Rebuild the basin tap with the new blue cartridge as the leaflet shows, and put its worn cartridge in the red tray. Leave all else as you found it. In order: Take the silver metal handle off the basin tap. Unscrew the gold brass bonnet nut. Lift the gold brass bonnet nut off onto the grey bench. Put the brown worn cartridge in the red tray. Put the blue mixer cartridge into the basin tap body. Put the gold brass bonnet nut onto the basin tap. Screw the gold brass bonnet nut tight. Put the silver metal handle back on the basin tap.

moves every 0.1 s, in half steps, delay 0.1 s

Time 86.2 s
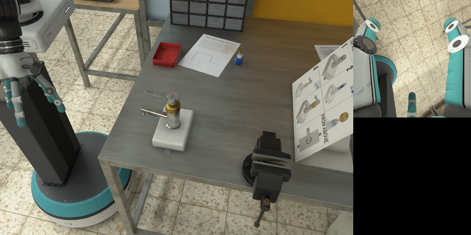C548 R399640389504590457400504499158t500410647i585472647m553573647r447573647l415472647e365520489

hold
B501505498
B503518492
B506532485
B508540481
R503496510 B507537483
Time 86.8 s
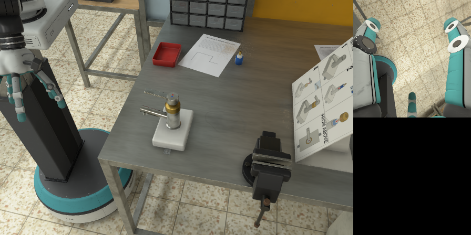C548 R398640396503590457400504502158t500410647i585472647m553573647r447573647l415472647e367520496

B504523489
hold
hold
hold
hold
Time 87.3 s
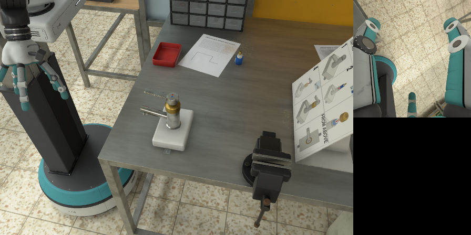C548 R398641402501590457400504505158t500410647i585472647m553573647r447573647l415472647e370521504

hold
hold
hold
hold
hold
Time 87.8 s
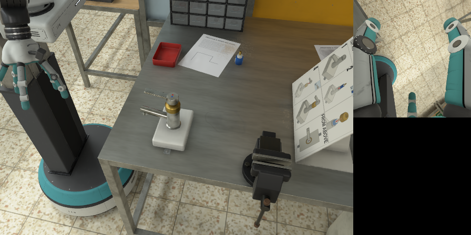C548 R398640403501590457400504505158t500410647i585472647m553573647r447573647l415472647e370520505

B503507497
B509521492
B516535488
B520544484
B521547483
